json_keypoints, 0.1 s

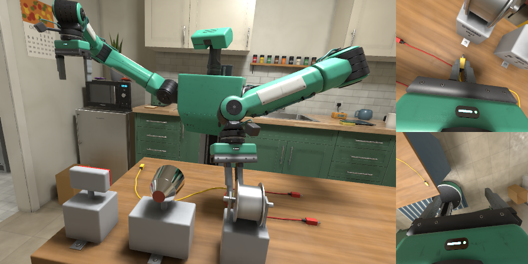R 527 -396 319, 0 0 -100, 0 -100 0, 110. L 641 221 70, 38 19 -90, 45 -89 0, 12. Base. Camera 1087 255 332, -92 -29 -25, -31 95 6
{"right": {"points": [527.6, -395.8, 438.5, 527.4, -330.5, 318.7, 527.4, -460.5, 318.4]}, "left": {"points": [594.9, 198.2, 178.5, 647.9, 207.0, 70.0, 633.4, 235.4, 69.9]}, "base": [0.0, 0.0, 0.000]}

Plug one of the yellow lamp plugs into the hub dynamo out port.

{"right": {"points": [527.8, -394.8, 438.5, 527.7, -329.8, 318.5, 527.7, -459.8, 318.5]}, "left": {"points": [607.9, 219.9, 170.3, 660.0, 223.8, 61.8, 654.4, 243.5, 61.8]}, "base": [-0.1, 0.0, 0.000]}
